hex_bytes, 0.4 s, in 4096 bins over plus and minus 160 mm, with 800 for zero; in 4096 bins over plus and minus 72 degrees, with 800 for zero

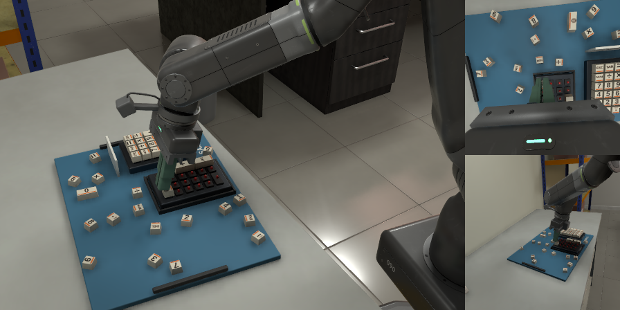R -124 621 748, -24 97 -10, -38 0 93, 3. Base. Camera 685, 0 60 80, 100 1 0

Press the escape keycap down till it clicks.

7CF7FA89B800800800F12800800800
